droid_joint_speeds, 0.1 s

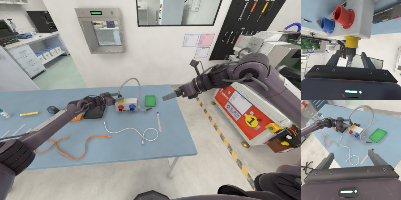R joints 47 77 -22 123 -66 15 -73, 489 -200 331, 45 62 -64, 61 -74 -28, 110. L joints 66 32 -78 55 -18 25 62, 759 90 149, 57 -75 -33, 80 60 -2, 66. Torso joints 774. Camera 139 -20 642, 72 -16 -67, -21 -98 0

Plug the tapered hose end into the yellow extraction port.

[0.00, 0.00, -0.01, -0.02, 0.00, 0.00, -0.01, 0.00, -0.01, 0.37, 0.08, 0.29, -0.10, 0.08, 0.00, 0.40, 0.000]
